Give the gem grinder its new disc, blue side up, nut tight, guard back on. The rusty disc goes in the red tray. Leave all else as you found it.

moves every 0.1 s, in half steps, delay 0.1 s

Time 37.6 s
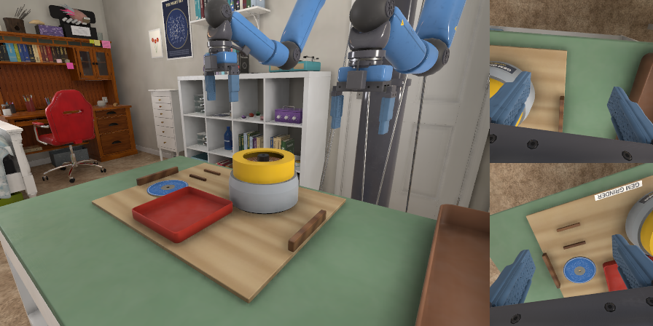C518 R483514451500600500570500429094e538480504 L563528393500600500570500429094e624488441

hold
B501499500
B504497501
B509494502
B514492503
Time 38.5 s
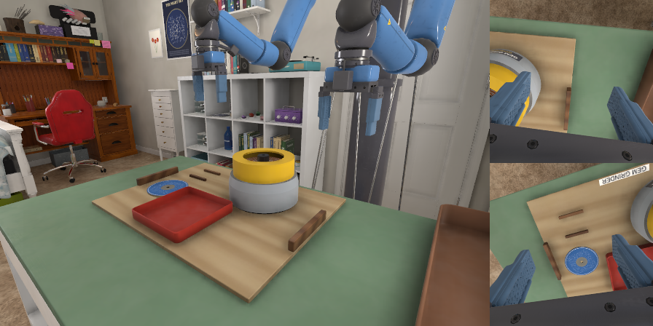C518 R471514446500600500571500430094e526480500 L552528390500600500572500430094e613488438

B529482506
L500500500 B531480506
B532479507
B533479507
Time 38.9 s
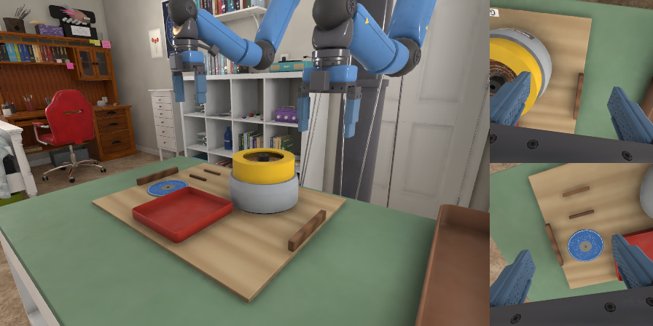C518 R459514441500600500573500431094e514480496 L540528386500600500573500431094e602488436

B534479507
B533479506
B532479506
B530480506
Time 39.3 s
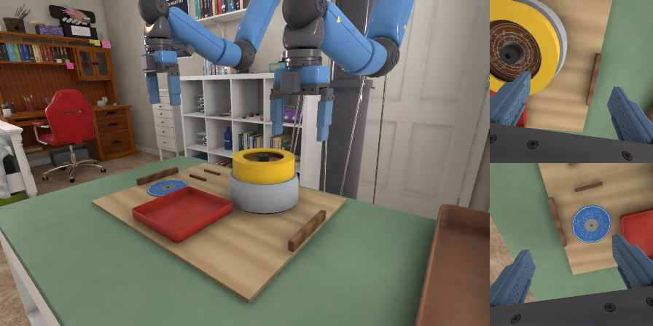C518 R441515433500600500574500433094e493480488 L524528379500600500574500433094e583488430

B528482506
B525484505
B523486504
B519488504
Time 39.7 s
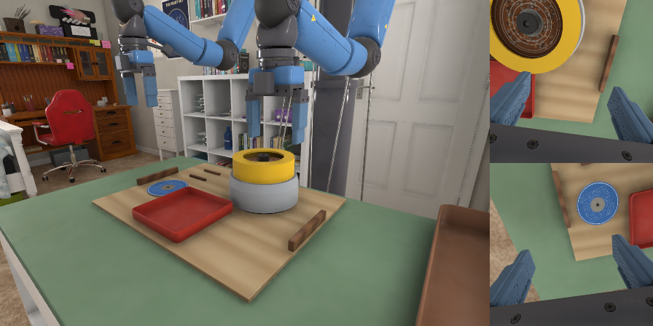C518 R429515428500600500575500434094e483480484 L513528375500600500575500434094e573488428

B515490503
B511493502
R504496503 B507496501
hold
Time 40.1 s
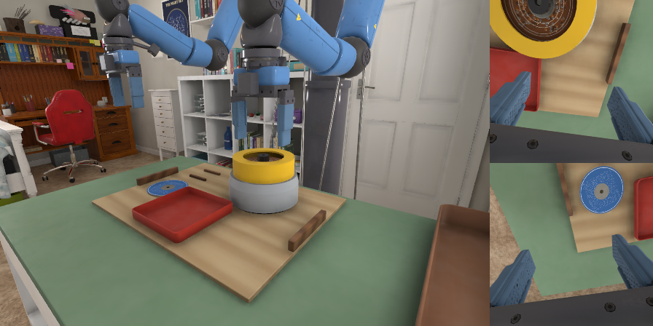C518 R423515424500600500576500435094e474480481 L507528373500600500576500435094e565488425

hold
hold
hold
hold
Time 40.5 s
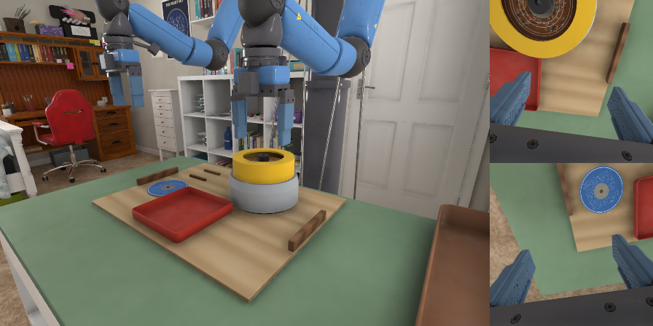C518 R424514424500600500576500435094e475480481 L508528373500600500576500435094e565488425

hold
R514510502500526500460 L512506516500520500460
R534520505500552500460 L529512533500544500460
R551526508500574500460 L542514545500560500460
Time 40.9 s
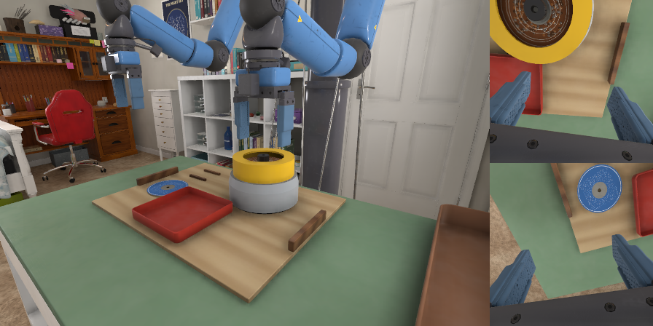C518 R426517425500600500561500421092e477481482 L510529376500600500564500423094e568490428

R561528510500588500460 L547516552500568500500
R563532510500594500467 L541516547500560500500
R561536510500594500500 L531512533500546500466
R566540508500590500500 L514506516502524500500
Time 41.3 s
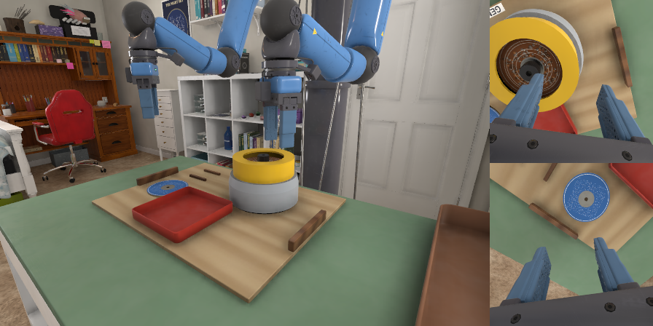C518 R440524427500600500496500400044e486487489 L519532386500600499525499403054e578493437

R571544509500584500500
R577546510500578500500 L500500500500500498500
R577544510500572500500
R567536510500558500500 L500500500500500500500
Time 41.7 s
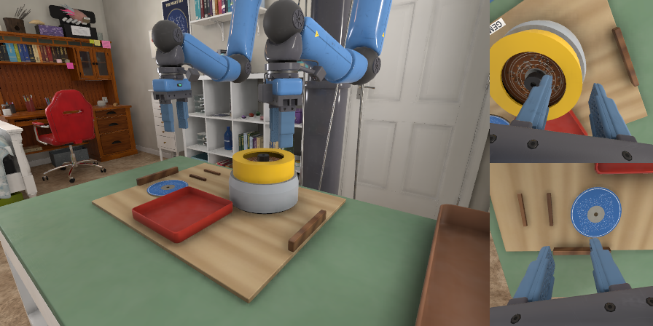C518 R457534429500600501440500420044e496491497 L519533387500600500522500402046e578493437

R549528508498542500500 L500498500
R526516504498524498500
R506504501
R500500500
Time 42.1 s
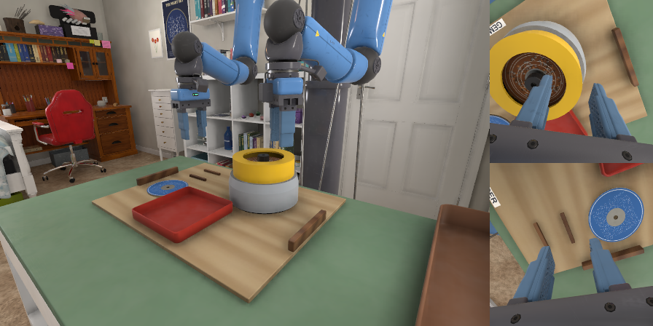C518 R463538431500600500425500434044e499492501 L519533387500600500522500402046e578493437

hold
hold
hold
R502498500 L502500502
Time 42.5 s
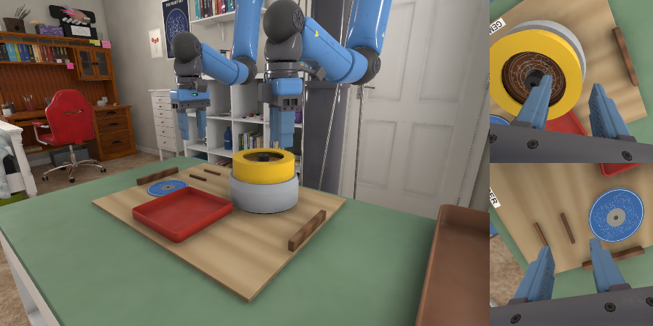C518 R463538431500600500425500434044e499492501 L519533387500600500522500402046e578493437

R502498500 L502500502
hold
hold
L489516494500502500500
L478532488
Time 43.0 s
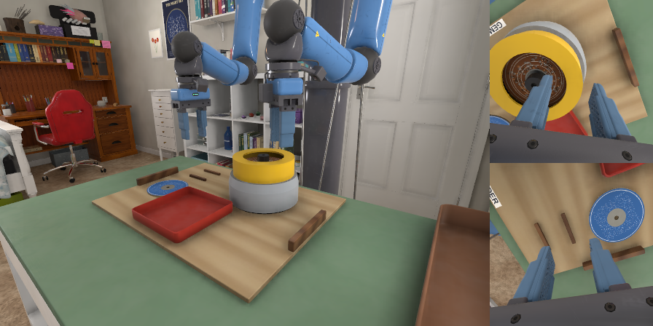C518 R464538431501600500425500434044e499492501 L519533387500600500522500402046e578493437

L474540486500504500500
L478544486
L485540492
L494532497
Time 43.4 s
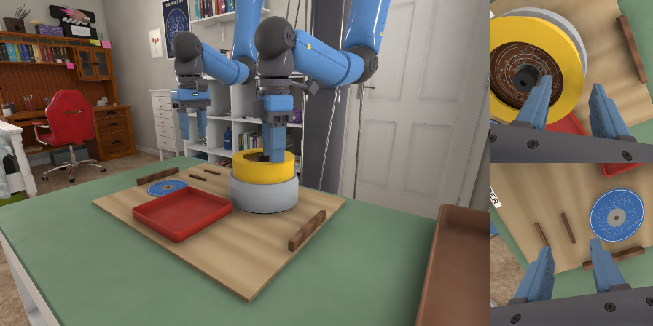C518 R464538431501600500425500433044e499492501 L514543384501600500519500402046e574492434

L500518500
hold
hold
L500498500500500502460
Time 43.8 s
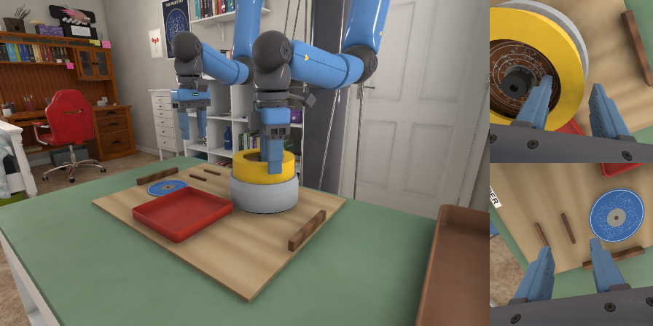C518 R464538431500600500425500433044e499492501 L514546384500600500519500402046e574492435

L500500500500500500460
L500500500500500500460
hold
L502500502500500500460
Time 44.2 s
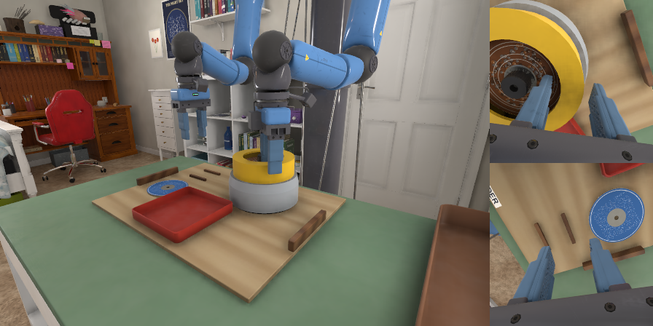C518 R464538431501600500425500433044e499492501 L513546383500600500519500402036e575492435

L502500502500500500471
hold
L500500500
L500496500
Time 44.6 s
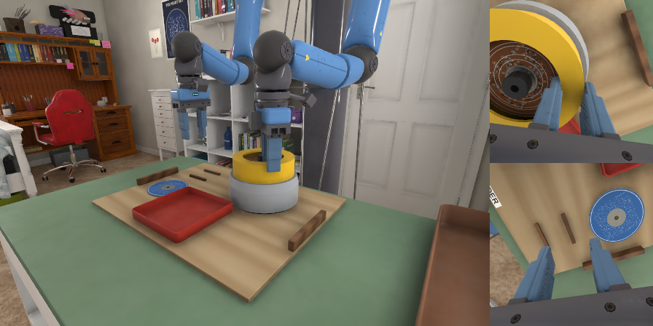C518 R464538431500600500425500433044e499492501 L514546384500600500519500402025e575492435

L500474500
L502450498
L511442492
L527448482
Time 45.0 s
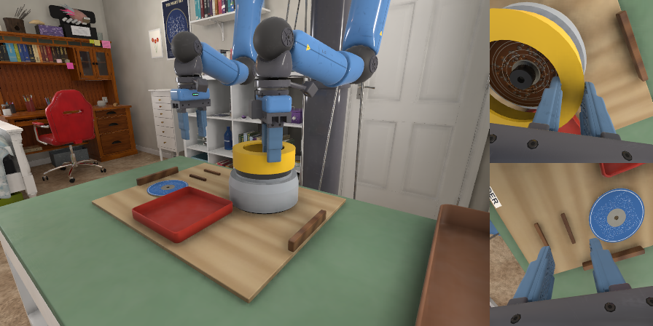C518 R464538431501600500425500433044e499492501 L514539383500600500519500402025e575492435

L550468463
R504500499 L573490447
R523500483500506500500 L584500440
R545500469500514500500 L584500438
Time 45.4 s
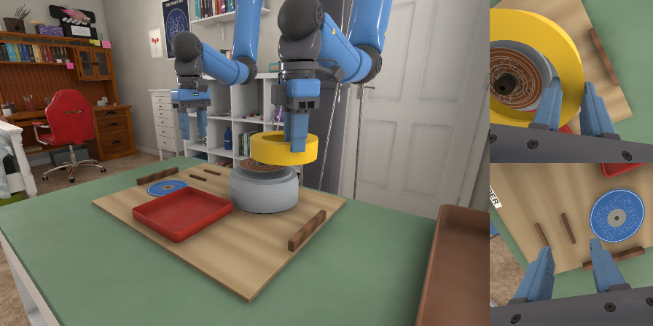C518 R466538429501600500424500435044e499492501 L529533373499600500519500402025e578492433

R564500455502520502500 L584504438
R575500447500522500500 L582508440
R580500442500524500500 L582518442
R582500444500524500500 L580528442
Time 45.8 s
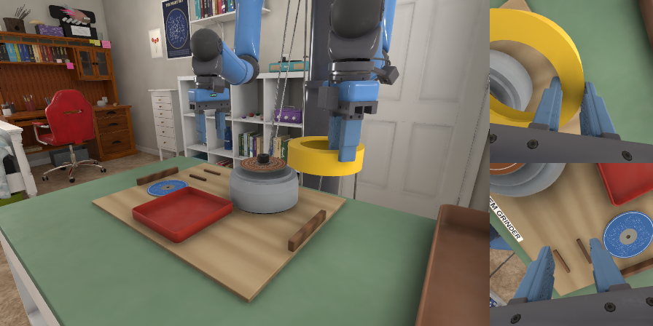C518 R482538418500600501414500448044e501491495 L548536360499600500519501402025e581492431

R580500442498524500500 L576538443
R580500442498526500500 L571548448
R580500444500524500500 L557566458
R577500447500522498500 L539580470
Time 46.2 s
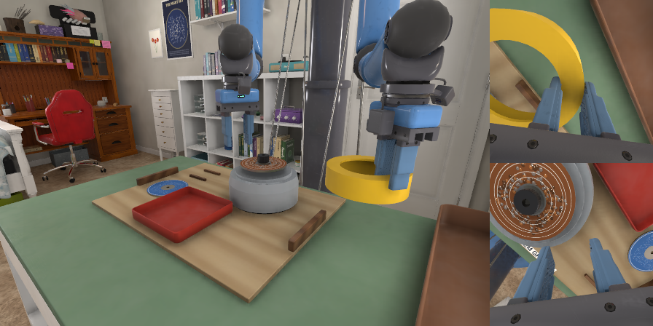C518 R498538407499600500407499463044e504489488 L562545350500600500519501402025e583492427

R564500455498520498500 L521574485
R548500467498516500500 L507558495
R525498484500508500500 L500532500
hold
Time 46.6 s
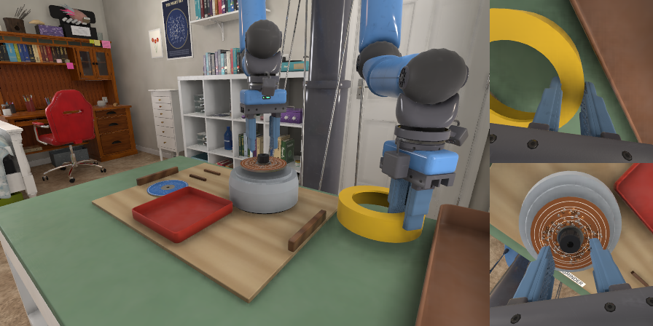C518 R511538399499600501403500476044e508485478 L566560347500600500519500402025e584491424

hold
R500500502
R500500500
L500500500
hold
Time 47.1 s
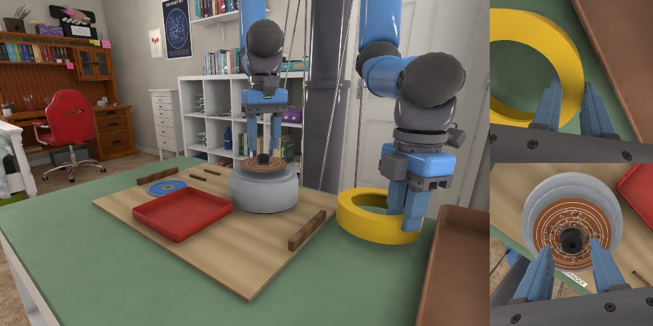C518 R511538399500600501403500476044e508485478 L566560347500600500519500402025e584491425

R498500498 L498500500
L498500500
hold
R500500502
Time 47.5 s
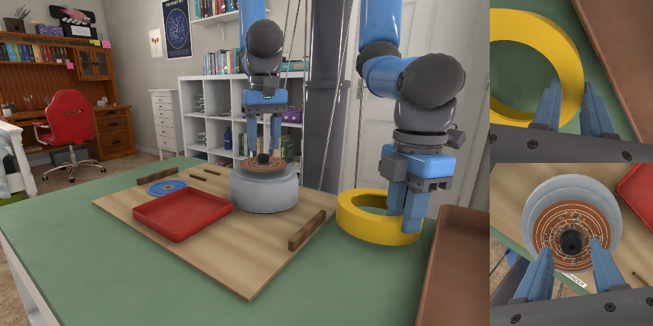C518 R510538398500600500403500476044e508485478 L566560347500600500519500402025e584491424

hold
R500508502500500500496 L500504500
R500524502 L500516500
R498532502 L500522500
R498532500498502500500 L500524502
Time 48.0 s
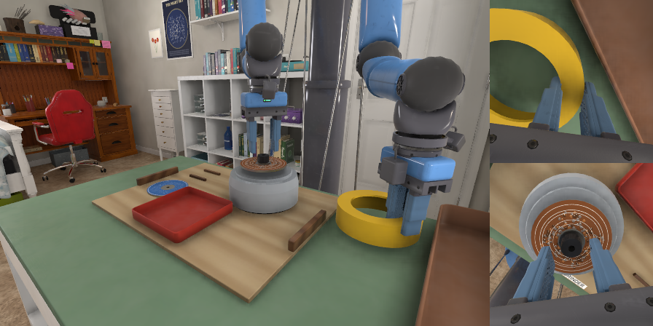C518 R510541399500600501403500476044e508485478 L566562347500600500519500402025e583491424

R500524500 L500518502
L500508502
R500500500
hold
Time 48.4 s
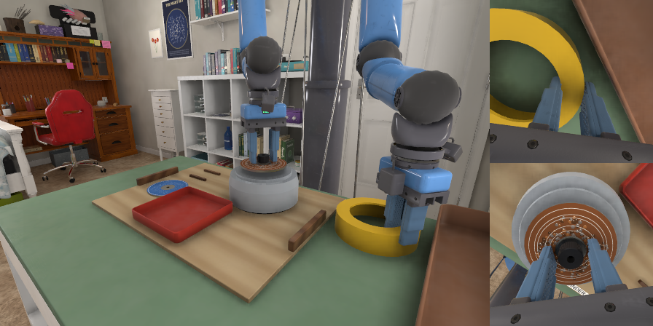C518 R510546399500600500403500477040e508485479 L566566347500600500519500402025e583491423

R500498500500500500460 L500502500500500500521
hold
hold
hold
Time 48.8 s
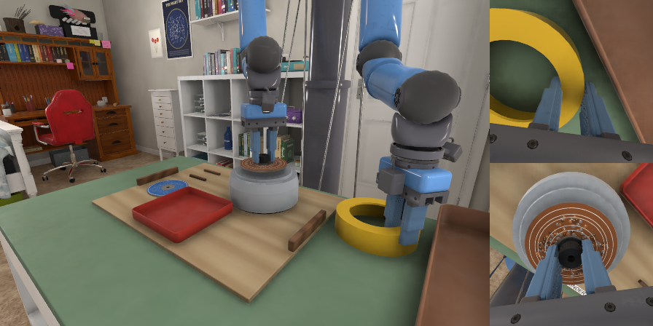C518 R510546399500600500403500477027e508485479 L566566347500600500519500402026e583491423

hold
L500498500
R500500500500474500500 L500488500
R498500500500430500500 L500474500
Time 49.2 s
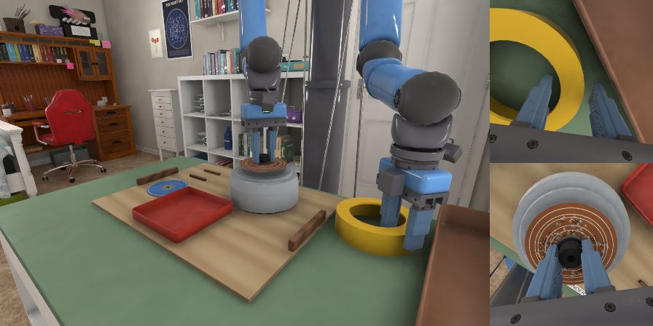C518 R510546399500600500403500477027e508485479 L566566347500600500519500402046e583491423

R500500500500400500500 L506460501
R500500500500392500500 L516450504
R500500500500392500500 L521454505
R500500500500392500500 L523466506
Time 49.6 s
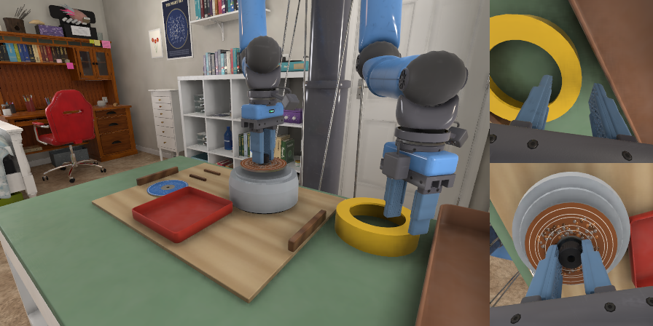C518 R510546398500600500446500416027e508485478 L568556348500600500519500402046e584491426

R500500500500390500500 L517480505
R500500500500390500500 L508492501
R500500500500390500500 L502498500
R500500502500390500500
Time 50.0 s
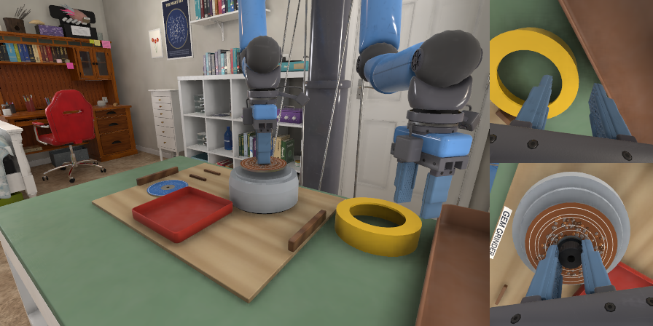C518 R510546398500600500516500401027e508485478 L571553348500600500519500402046e585492427

R500500502500392500500
R500500502500392500500
R500500502500390500500
R500500502500390500500
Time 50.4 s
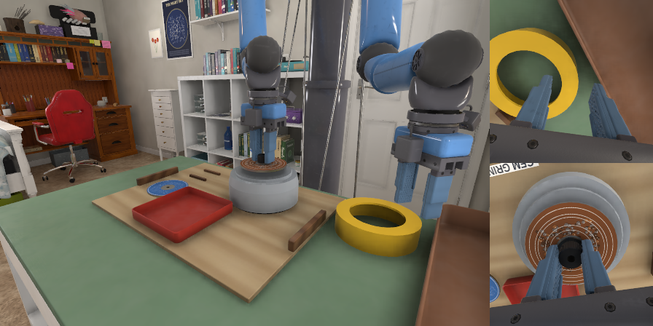C518 R510546398500600500584500445027e508485478 L571553348500600500519500402046e585492427

R500500502500390500500
R500500502500392500500
R500500502500392500500
R498500502500390500500
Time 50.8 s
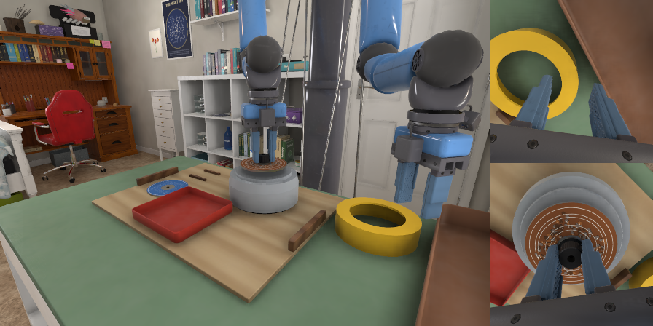C518 R510546398500600500594500535027e508485478 L571553348500600500519500402046e585492427

R498500502500390500500
R498500502500392500500
R498500502500392500500
R498500502500390500500
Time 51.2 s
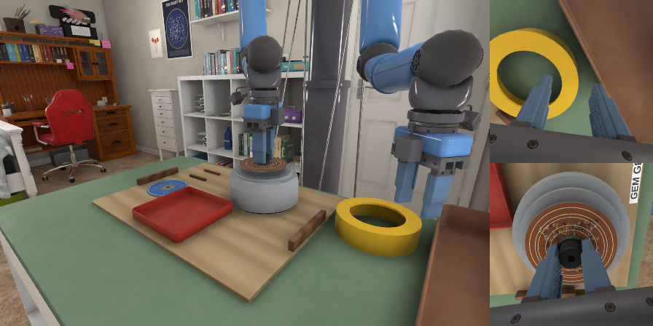C518 R510546398500600500537500593027e508485478 L571553348500600500519500402046e585492427

R498500502500390500500
R498500502500392500500
R498500502500392500500
R498500500500390500500
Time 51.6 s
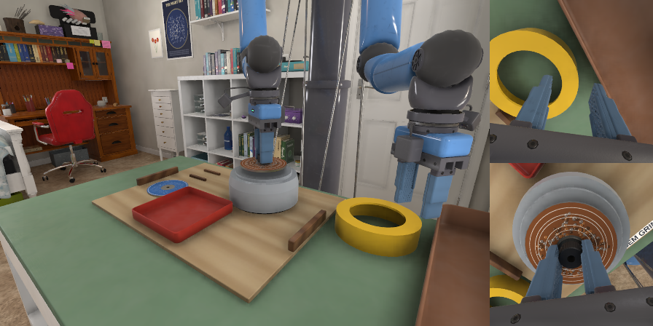C518 R510546398500600500456500590027e508485479 L571553348500600500519500402046e585492427

R498500500500390500500
R498500500500390500500
R498500500500416500500
R498500500500460500500
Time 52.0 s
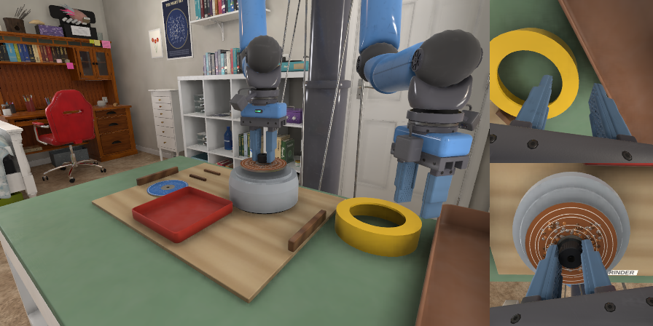C518 R510546399500600500404500529027e508485479 L571553349500600500519500402046e585492427

hold
hold
R498500500500500500510
R498500500500500500508
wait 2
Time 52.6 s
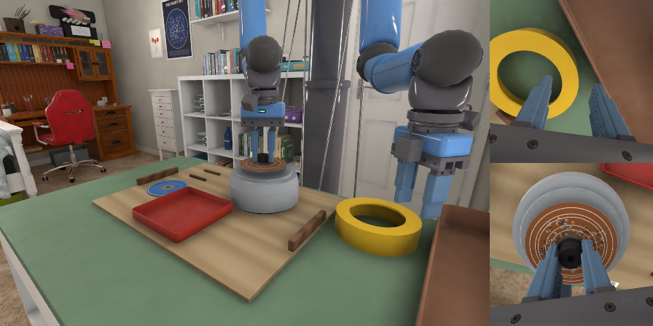C518 R510546399500600500402500519027e508485479 L571553348500600500519500402046e585492427

hold
hold
R500498500500508500500
R502498500500548500500
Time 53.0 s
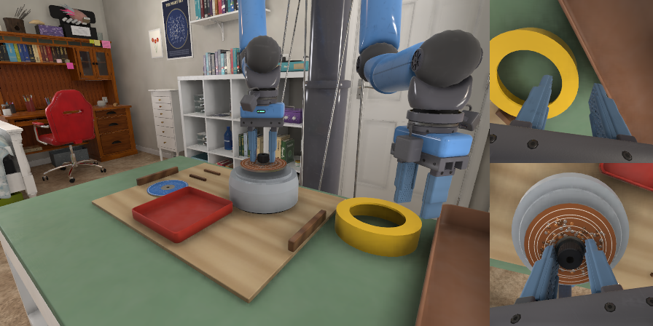C518 R510546398500600500402500520035e508485478 L571553348500600500519500402046e585492427

R502498500500588500500
R500500500500606500500
R500500500500610500500
R500500500500608500500
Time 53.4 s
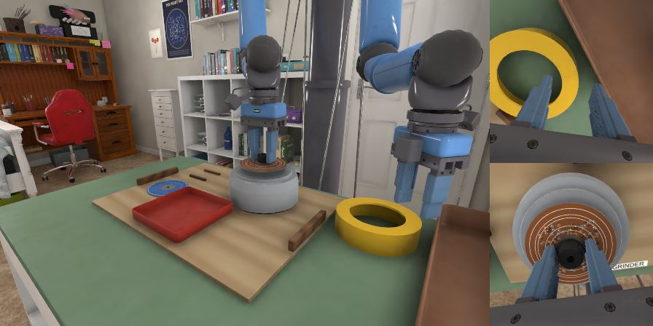C518 R510546398500600500435500576035e508485478 L571553348500600500519500402046e585492427

R500500500500608500500
R500500500500610500500
R500498500500610500500
R500498500500610500500
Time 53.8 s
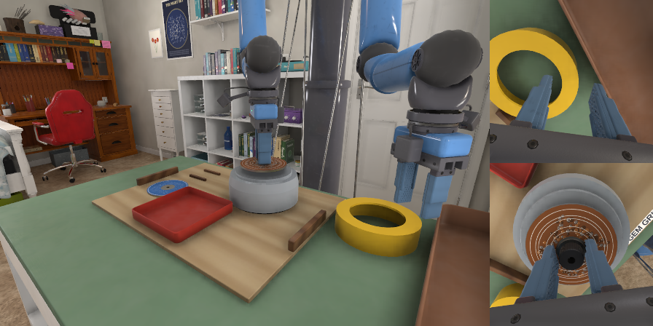C518 R510546398500600500513500599035e508485478 L571553348500600500519500402046e585492427

R500500500500610500500
R500500502500608500500
R500500502500608500500
R500500500500610500500
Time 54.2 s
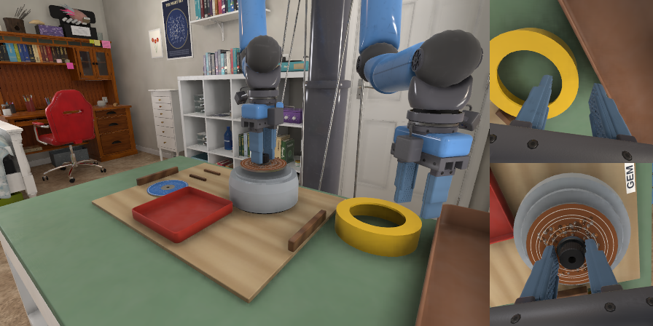C518 R510546398500600500582500557035e508485479 L571553348500600500519500402046e585492427

R500500500500610500500
R502498500500608500500
R502498500500608500500
R500500500500610500500
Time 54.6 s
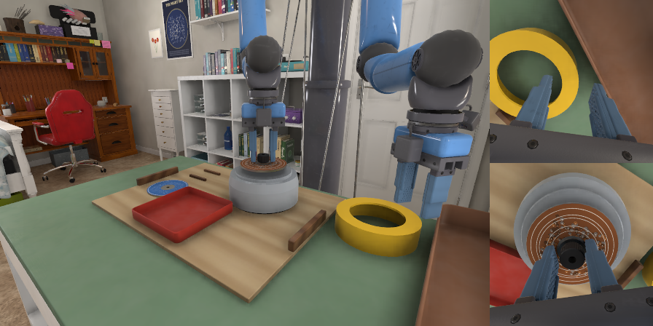C518 R510546398500600500597500477035e508485478 L571553348500600500519500402046e585492427

R500500500500610500500
R500500500500608500500
R500500500498608500500
R500500500498610500500
